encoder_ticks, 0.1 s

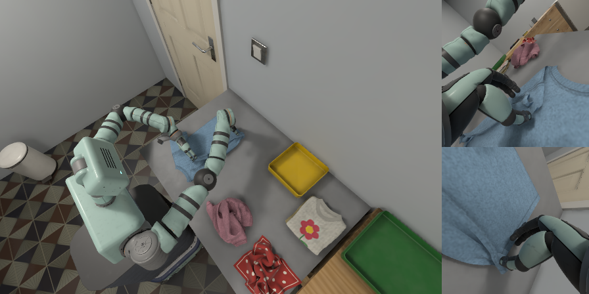R joints 102 10 -44 31 82 -88 -21, 719 12 42, 26 -43 -87, 26 89 -37, 33, tips 13 17 104, 18 62 106, 3 62 105. L joints 65 66 -50 121 118 -45 -20, 455 56 43, 1 -39 -92, -8 92 -39, 37, tips 12 -14 104, 18 -64 105, 4 -64 105. Torso joints 122. Base. Camera 354 -458 983, 23 42 -88, 76 -64 -11
3208,2164,1549,2406,2980,1041,1809,33,13,17,104,18,62,106,3,62,105,2790,2801,1485,3425,3386,1535,1818,37,12,-14,104,18,-64,105,4,-64,105,122,0,0,2048

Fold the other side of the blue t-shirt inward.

3210,2178,1556,2440,2990,1009,1837,35,13,15,105,18,63,105,3,63,105,2819,2827,1486,3427,3419,1498,1842,40,12,-13,104,18,-65,105,4,-65,105,122,0,0,2048
